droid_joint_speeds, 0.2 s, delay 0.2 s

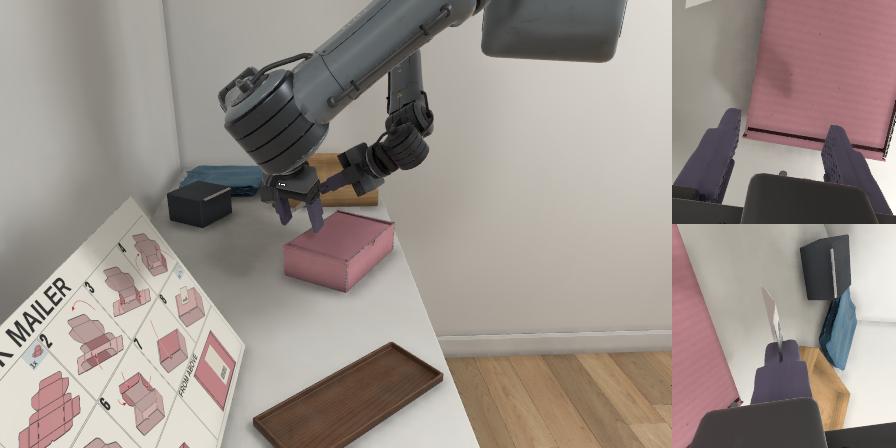R joints 71 12 -137 110 21 -94 26, 414 -35 155, 85 -4 -53, 53 -3 85, 0. L joints 42 35 -64 98 -73 -24 42, 406 89 125, -2 -34 -94, -100 5 0, 64. Torso joints 666. Base. Camera -82 937 535, 40 -83 -39, -90 -44 1

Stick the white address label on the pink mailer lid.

[-0.41, -0.20, -0.01, -0.20, -0.80, -0.20, 0.83, 1.00, 0.00, 0.00, 0.00, -0.01, 0.01, 0.00, -0.01, 0.32, 0.003, 0.000, 0.000, 0.00]
